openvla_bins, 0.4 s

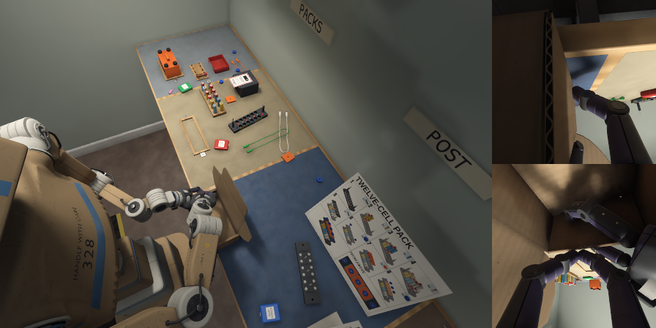R -163 120 1000, -7 -18 98, -100 5 -6, 0, tips 0 -1 144, 0 12 148. L -167 141 1062, 65 4 76, -42 -81 40, 2, tips 0 3 144, 0 -16 144. Base. Camera 1869, 3 -50 -86

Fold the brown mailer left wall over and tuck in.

130 132 128 128 128 128 0 128 146 116 128 102 110 128 128 128 128 128 128 0 128 128 128 128 128 128 128 128 128
